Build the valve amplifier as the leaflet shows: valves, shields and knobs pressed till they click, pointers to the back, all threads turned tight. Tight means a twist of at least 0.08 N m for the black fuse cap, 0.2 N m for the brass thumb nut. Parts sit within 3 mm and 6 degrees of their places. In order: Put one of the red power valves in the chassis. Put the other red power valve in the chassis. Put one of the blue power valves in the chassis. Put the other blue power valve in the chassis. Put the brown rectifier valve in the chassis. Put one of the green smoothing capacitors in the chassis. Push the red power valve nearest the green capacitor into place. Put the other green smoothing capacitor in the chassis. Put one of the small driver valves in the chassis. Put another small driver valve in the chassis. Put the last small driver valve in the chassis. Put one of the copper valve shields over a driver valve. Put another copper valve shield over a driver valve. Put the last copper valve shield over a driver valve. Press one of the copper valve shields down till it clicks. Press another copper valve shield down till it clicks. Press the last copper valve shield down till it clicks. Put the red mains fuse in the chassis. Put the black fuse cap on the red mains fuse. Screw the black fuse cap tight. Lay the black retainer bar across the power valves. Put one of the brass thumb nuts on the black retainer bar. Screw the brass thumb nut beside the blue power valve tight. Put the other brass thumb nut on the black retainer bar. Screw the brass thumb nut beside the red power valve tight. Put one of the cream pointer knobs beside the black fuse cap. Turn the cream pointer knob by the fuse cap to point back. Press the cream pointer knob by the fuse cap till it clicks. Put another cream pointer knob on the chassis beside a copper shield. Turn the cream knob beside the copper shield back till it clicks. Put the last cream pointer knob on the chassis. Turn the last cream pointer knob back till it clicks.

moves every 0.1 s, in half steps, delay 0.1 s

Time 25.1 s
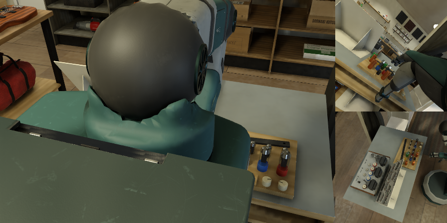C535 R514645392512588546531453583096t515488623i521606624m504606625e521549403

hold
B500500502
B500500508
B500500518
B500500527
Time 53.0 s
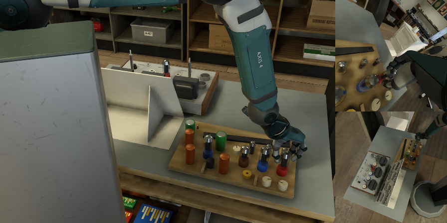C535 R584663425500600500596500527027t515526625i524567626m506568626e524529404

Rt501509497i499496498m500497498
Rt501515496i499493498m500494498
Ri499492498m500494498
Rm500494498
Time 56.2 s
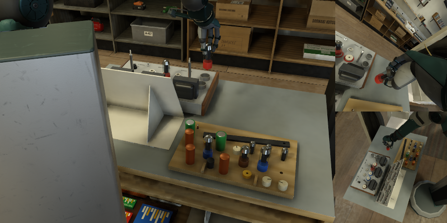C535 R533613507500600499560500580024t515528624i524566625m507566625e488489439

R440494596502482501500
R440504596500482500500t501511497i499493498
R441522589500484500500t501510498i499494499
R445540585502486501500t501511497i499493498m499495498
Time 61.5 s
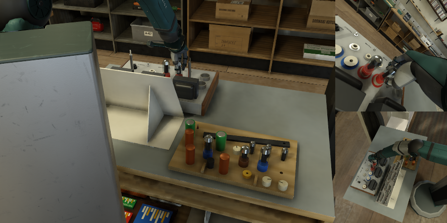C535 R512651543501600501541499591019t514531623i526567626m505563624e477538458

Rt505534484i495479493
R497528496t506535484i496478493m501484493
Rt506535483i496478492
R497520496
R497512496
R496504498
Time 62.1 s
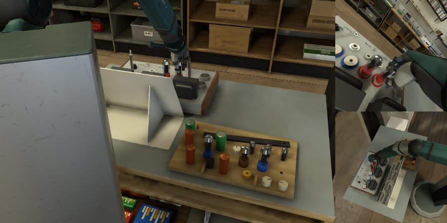C535 R512651543501600501542499591019t514532623i526567625m505563624e477538458

R496496498
R496496498t506533485i496478493m500484493
R498496499t505532485i496479493m500485492
Rt505531486i495480493m501486493
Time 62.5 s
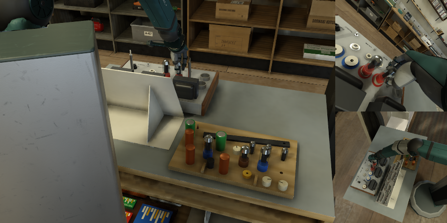C535 R512651543500600500541500591019t514531623i526567626m505564625e477536458

Rt505529488i495481494m501487494
Rt503522492i496486496m501490496
Rt501508498i499495499m500496499
Rt500499500i501501500m499501500
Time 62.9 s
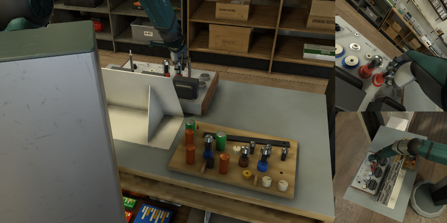C535 R512651543500600500541500591020t514531623i526568626m505564625e477536458

Rt500498500i501503500m499503500
Rt500496500i500505500m499505500
Rt501489500i499508499m501511500
Rt501490500i498505499m502508500
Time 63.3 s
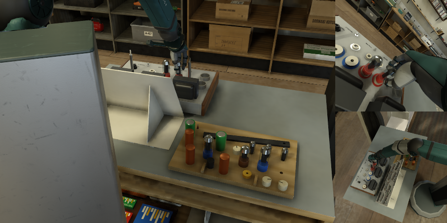C535 R511651543500600500541500591026t514528624i527571626m504567625e477536458

Rt501494501i498501500
hold
hold
R500484500
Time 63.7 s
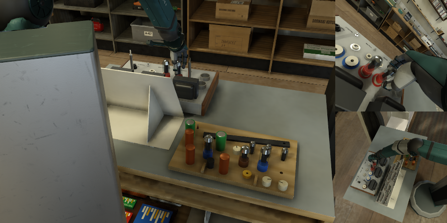C535 R511651543500600500541500591041t515519625i524575625m506575625e477536458

R500464500t500498500i499501500m500502501
R502438496
R501422487m500501500
R507424461500504500500i500501500
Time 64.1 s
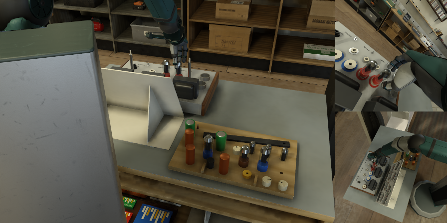C535 R512641542500600500541500591044t515517625i523576625m506576626e477528458

R512442431499508502500
R519466407499510502500
R519484397497510501500
R522498391497512501500
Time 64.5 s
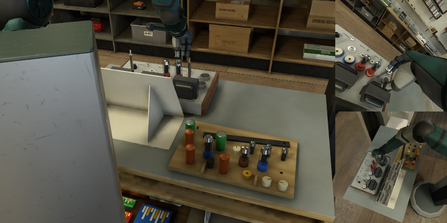C535 R514630527500600501547499588044t515517625i524576625m506576625e479509454

R523504389500514500500
R523510389500514500500
R522512391497514501500
R522516391497516501500
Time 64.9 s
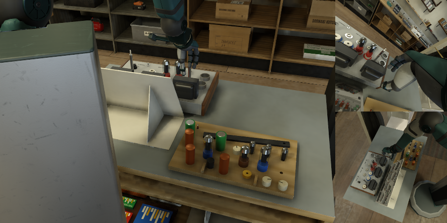C535 R519631504500600501555499583044t515517625i524576625m506576625e485499448

R523518389498516499500
R525518390500518500500
R524520392500518500500
R523522389497520501500
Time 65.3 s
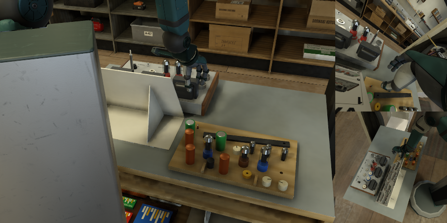C535 R523635481500600501565499576044t515517625i524576625m506576625e492497441

R523524389497520501500
R524526392500522500500
R523530394500522500500
R520536405500520500500
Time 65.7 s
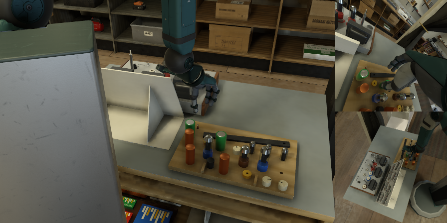C535 R527640458500600500576500564044t515517625i524576625m506576625e501499434

R516540424498516499500
R510540454498510499500
R507536481
R503524495
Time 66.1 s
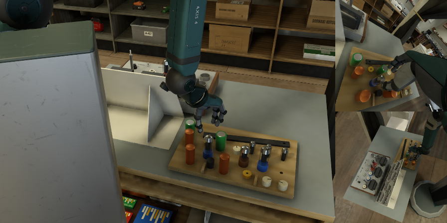C535 R530648445500600500582500557044t515517625i524576625m506576625e509507427

R501510498
R501502498
hold
hold
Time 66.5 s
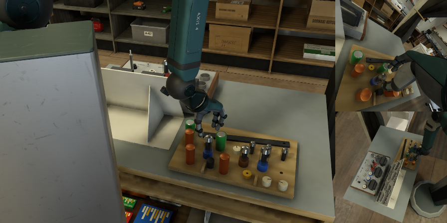C535 R530651445500600500582500557044t515517625i524576625m506576625e510510427

hold
R500512500
R502526501
R502540501
R500548500
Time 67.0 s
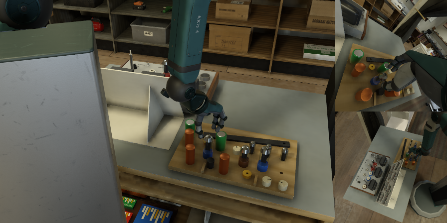C535 R530652445500600500582500557044t515517625i524576625m506576625e511512428

R500544500
R500532500
R498516499
R500506500
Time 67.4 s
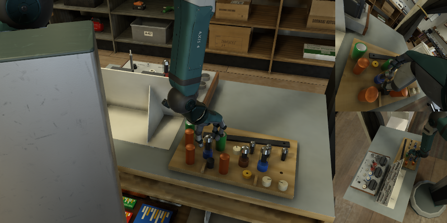C535 R530662445500600500582500557044t515517625i524576625m506576625e512521428

hold
hold
Rt500507500i500494500m500494500
Rt500513500i500488500m500488500
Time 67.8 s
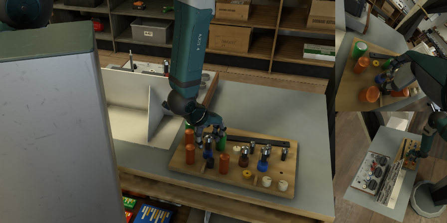C535 R530663445500600500582500557044t515517625i524576625m506576625e512522428

Rt500512500i500488500m500488500
Rt501504499i500498499m500498499
Rt501509497i500497498m500498498
Rt502515496i499494498m500495498
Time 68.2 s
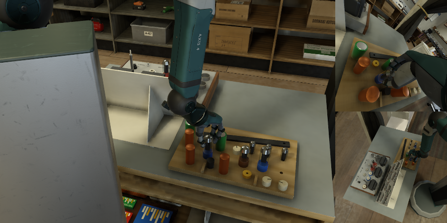C535 R530663445500600500582500557026t515526625i524567625m506567625e512522428

Rt501514496i499492498m500494498
Rm500494498
Rt501513496i499491498m500493498
hold
hold
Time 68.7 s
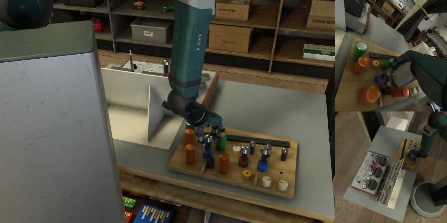C535 R530663445500600500582500557023t515529624i524567625m506566625e512522428

R500484500
R500466500
R498438504
R494416508500498500500
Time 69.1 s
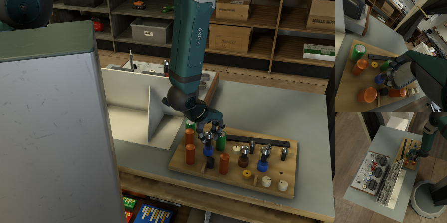C535 R530659445500600500582500557023t515528624i524566625m506566625e512519428

R490400517500496500500
R485396528500492500500
R477400544499488502500
R470410559499484502500
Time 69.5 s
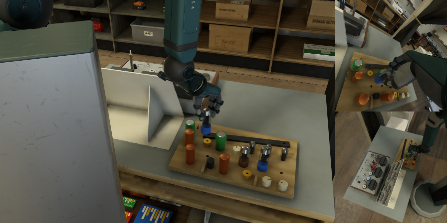C535 R528637450501600500580499560023t515528624i524566625m506566625e506499428

R461424574500480500500
R456438585500478500500
R452454593500476500500
R448466597500476500500
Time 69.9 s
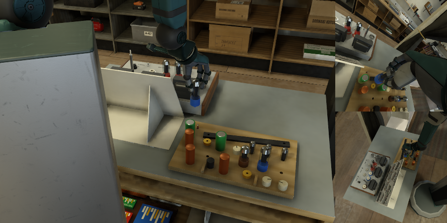C535 R520622465500600500570500572023t515528624i524566625m506566625e493483431

R446478601499476502500
R445486604500476500500
R445494604500476500500
R443500604502478501500
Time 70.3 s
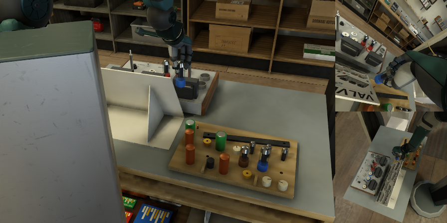C535 R509617486500600499556500583023t515528624i524566625m506566625e482481437

R443506604502480501500
R444510602502480501500
R444512602502482501500
R445514600502482501500
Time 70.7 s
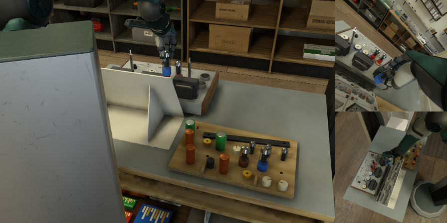C535 R498619508500600499543500591023t515528624i524566625m506566625e474485446

R445516600500482500500
R446518601500484500500
R447522599502486501500
R447526599503486499500
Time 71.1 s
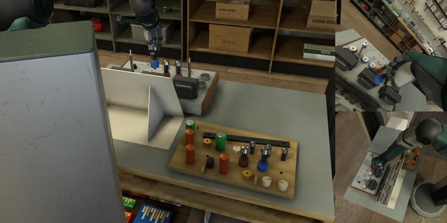C535 R488622527500600499532501595023t515528624i524566625m506566625e467495454

R448532597503488499500
R450538594502488501500
R456552581502490501500
R465564565503492499500
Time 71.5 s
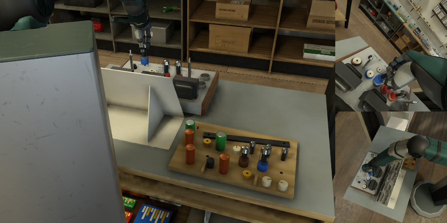C535 R476630550500600499522501598023t515528624i524566625m506566625e461510462

R478564538
R491552514
R499530502
R500512500
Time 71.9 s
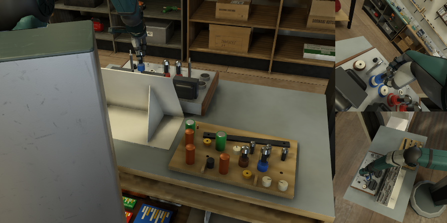C535 R473642557500600499519501598023t515528624i524566625m506566625e458528465

R500504500
hold
R500500500500500500500
hold
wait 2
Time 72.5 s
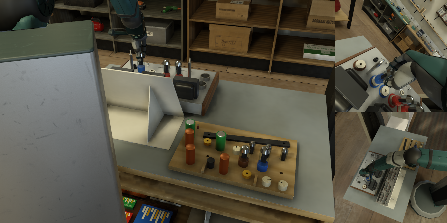C535 R472643557500600500519500598023t515528624i524566625m506566625e458530465

R504508500
R504516500
R504520502
R502518501
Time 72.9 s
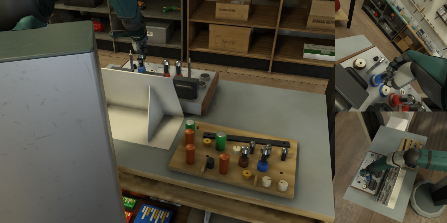C535 R473645557500600500519500598023t515528624i524566625m506566625e458532464

R500514500
R499512497
hold
hold
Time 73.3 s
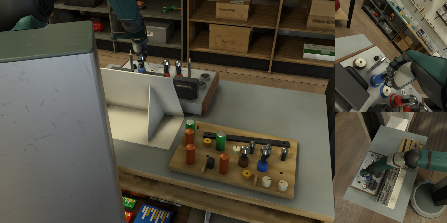C535 R473647557500600500519500598023t515528624i524566625m506566625e458535464

hold
hold
R500512500t502523492i498487496m499489495
R500520500t504535485i497481493m499483492
R499526497t504536484i497480493m499483492
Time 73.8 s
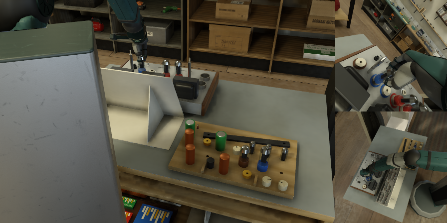C535 R473647557500600500519500598022t515529623i524566625m506565624e458535464

R500530496
R500534496t505536484
R499536497m500483493
R500534496
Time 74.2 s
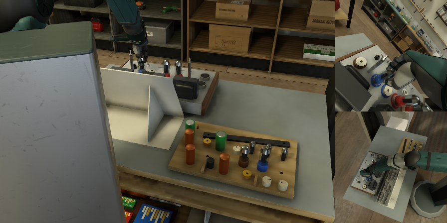C535 R473649557500600501519499598021t514530623i525565625m505565624e458538464

hold
hold
hold
R501524498
R501514498
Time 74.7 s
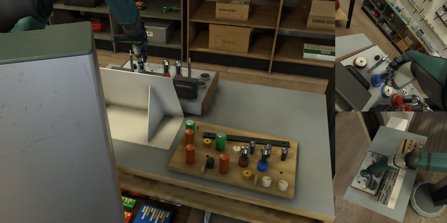C535 R473649557501600501519499598021t515529623i525565625m506565624e458538464

R501506498
R501498498
R501498498
R501498498
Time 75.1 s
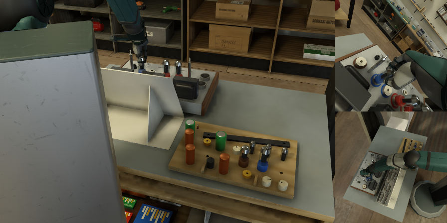C535 R473649557500600500519500598021t515530624i525566625m506565624e458536464

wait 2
Rt504529489i497485496m499487495
Rt501510498i499495499m500495499
Rt500499500i500501500m500501500
Rt500497500i500503500m500503500
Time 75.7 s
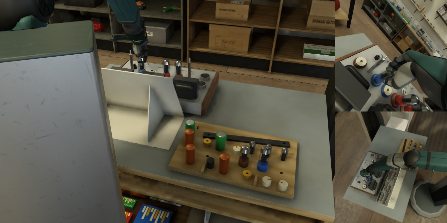C535 R473648557500600500519500598022t515529624i525566625m506566625e458536464

Rt500496500i500505500m500505500
Rt500491500i500509500m500509500
Ri499506500m500506500
Rt500495500i499502500
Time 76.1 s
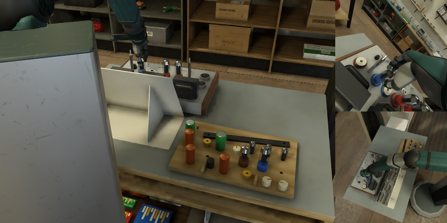C535 R473648557500600500519500598037t515522624i525574625m506573625e458536464

hold
hold
R500484500
R500466500t501498500i500502500m500502500
R503450495
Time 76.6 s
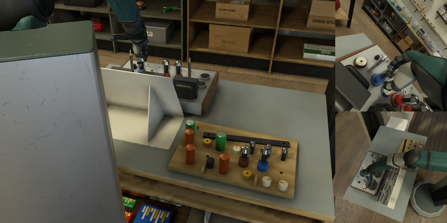C535 R473647557500600500519500598041t514519624i524574625m506575625e458535464

R510446487500502500500
R532452464499508502500
R555466439499512502500
R570478425500514500500
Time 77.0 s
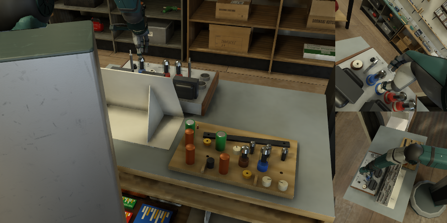C535 R475638555500600500520499598044t515517624i524576625m506576625e460522464

R578488422498516499500
R584496424498516499500
R588498429498518499500
R590500429498518499500
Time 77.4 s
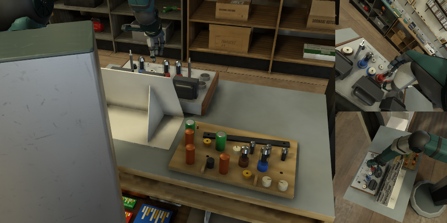C535 R492634537500600501533499595044t515517624i524576625m506576625e469510459

R591502428500520500500
R589504427500520500500
R587504426498520499500
R586506423497520501500
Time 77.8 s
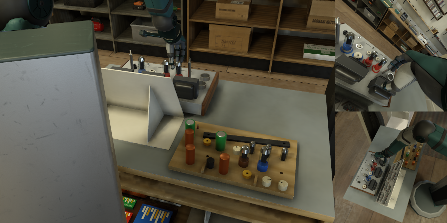C535 R510634522500600501546499589044t515517624i524576625m506576625e479506454

R584506420500520500500
R578506417500520500500
R575506414500520500500
R571506409500520500500
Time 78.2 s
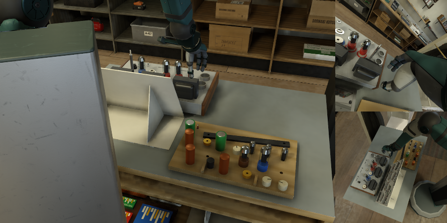C535 R525635508500600500557500582044t515517624i524576625m506576625e489505447

R566508405498520499500
R561508403498520499500
R556510398500522500500
R553510397500522500500
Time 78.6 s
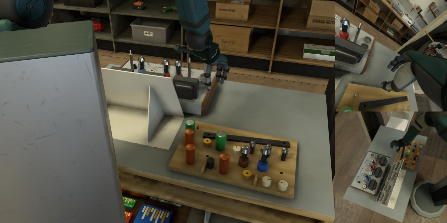C535 R541637486500600500570500571044t515517624i524576625m506576625e499503438

R550510397500522500500
R548510397500522500500
R549510395498522499500
R549512395498522499500
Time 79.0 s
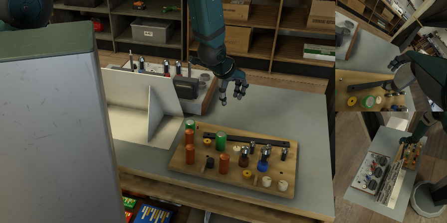C535 R551639465500600500581500558044t515517624i524576625m506576625e507503428

R551514396500524500500
R554516399500524500500
R556518403498522499500
R550524415498518499500
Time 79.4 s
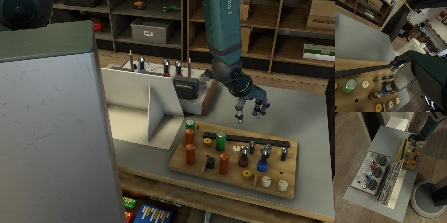C535 R562642444500600500590500544044t515517624i524576625m506576625e515505417

R544528434500516500500
R528534460
R510532483
R503522495
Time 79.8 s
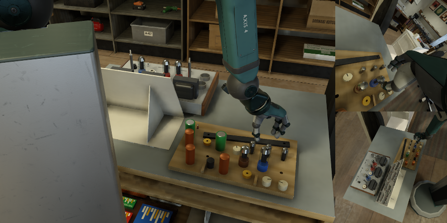C535 R570648430500600500594500533045t515517624i524576625m506576625e520511409

hold
R500502500
R500500500500500500500
R500500500
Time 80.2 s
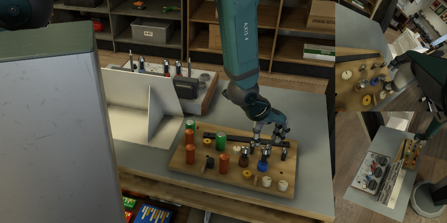C535 R571651430500600500594500533045t515517624i524576625m506576625e521514408

hold
hold
R498512499
R498526499
R500540500
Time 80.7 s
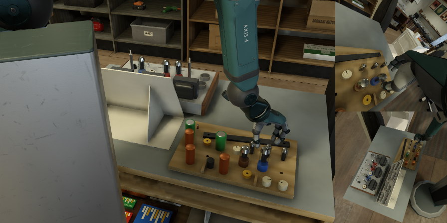C535 R570652430500600500594500533045t515517624i524576625m506576625e521514408

R500548500
R500542500
R500530500
R500518500
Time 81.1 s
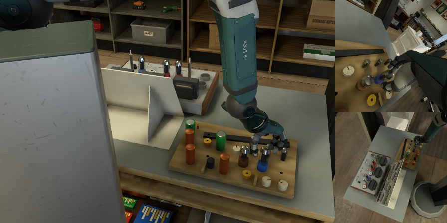C535 R571661430500600500594500533045t515517624i524576625m506576625e522523409

hold
hold
R500500500t500506500i500494500m500494500
Rt500512500i500488500m500488500
